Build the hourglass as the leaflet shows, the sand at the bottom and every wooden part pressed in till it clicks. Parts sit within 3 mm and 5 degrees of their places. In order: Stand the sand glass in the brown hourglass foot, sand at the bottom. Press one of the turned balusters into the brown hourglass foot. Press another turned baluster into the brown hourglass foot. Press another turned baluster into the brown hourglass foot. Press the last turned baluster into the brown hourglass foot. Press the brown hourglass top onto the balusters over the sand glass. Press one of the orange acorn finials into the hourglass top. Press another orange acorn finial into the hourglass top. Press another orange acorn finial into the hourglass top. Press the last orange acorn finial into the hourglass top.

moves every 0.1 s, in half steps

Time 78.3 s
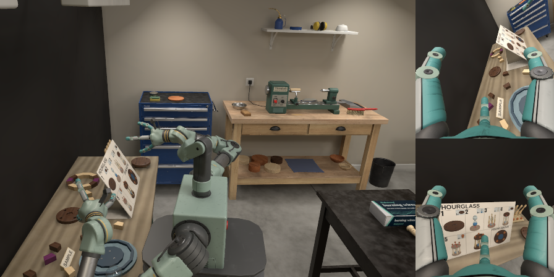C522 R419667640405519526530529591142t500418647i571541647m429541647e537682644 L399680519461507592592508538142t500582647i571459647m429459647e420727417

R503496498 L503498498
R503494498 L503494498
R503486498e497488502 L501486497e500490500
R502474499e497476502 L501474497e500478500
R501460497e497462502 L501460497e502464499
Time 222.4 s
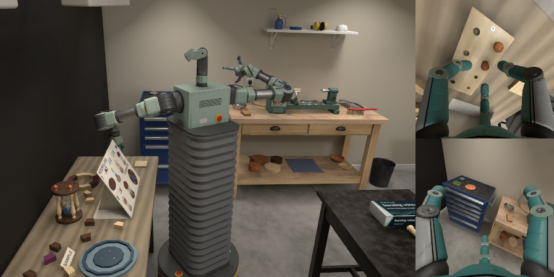C522 R553618858462519591590529531142t500418647i571541647m429541647e629633766 L360749759500600500541500591052t500534646i530483646m470483647e364665692

L504536498m510506500
L502534498t500488500i490506500m510506500
L502522500t500488500i489506500m511506500
Lt500496499i495503498m505503498
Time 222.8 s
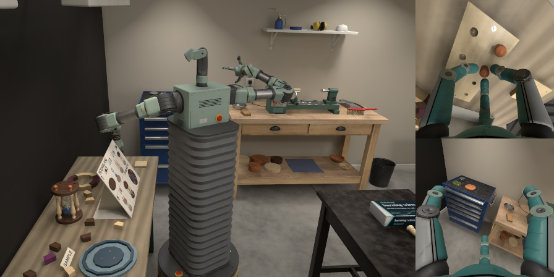C522 R553618858462519591590529531142t500418647i571541647m429541647e629633766 L360755759500600500541500591023t500518647i518490647m483490647e365668694

Lt500484492i479512488m521512488
Lt500497500i496502500m504502500
Lt500487495i484509492m516509492
Lt500474484i469517476m531518476
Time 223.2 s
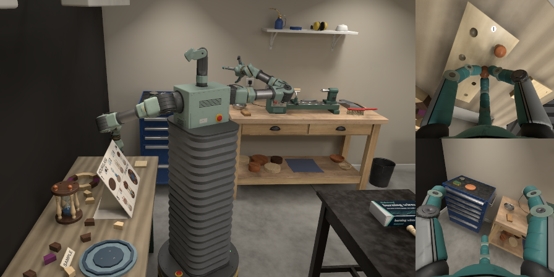C522 R553618858462519591590529531142t500418647i571541647m429541647e629633766 L360755759500600500541500591014t500515646i513493645m487493646e365668694

Lt500466474i461522460m539522460
Lt500471479i465520467m535520467
Lt500474483i468519472m532519472
Lt500476484i469518474m531518473
Lt500476485m530518474
Lt500477485i470517475m530518475
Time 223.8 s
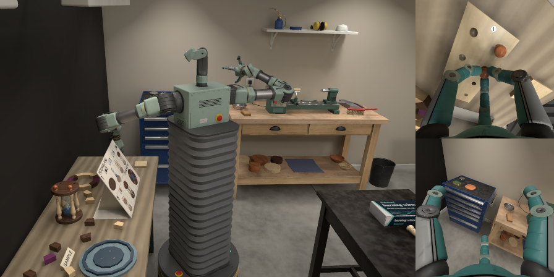C522 R553618858462519591590529531142t500418647i571541647m429541647e629633766 L360755759500600500541500591012t500513645i513493645m488493645e365668694

hold
Lm530517475
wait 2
L498482490
L496468478
L488458448
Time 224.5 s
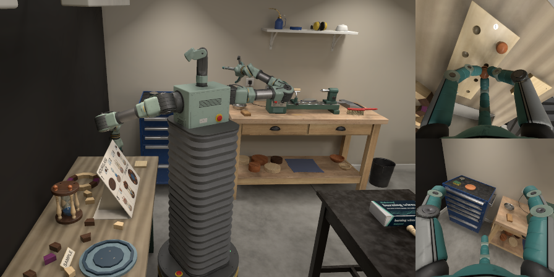C522 R553618858462519591590530531142t500418647i571541647m429541647e629633766 L360752757500600500541500591012t500514645i513493645m488493645e364667692

L482460418
L474460394
L472460384
L472460382
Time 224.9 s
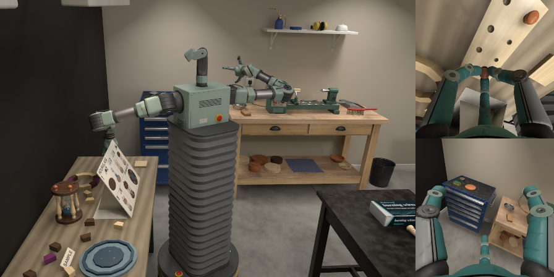C522 R553618858462519591590529531142t500418647i571541647m429541647e629633766 L355745738500600500541500591012t500514645i513493645m488493645e362659676

L472460382
L472460382
L472460382
L474460382
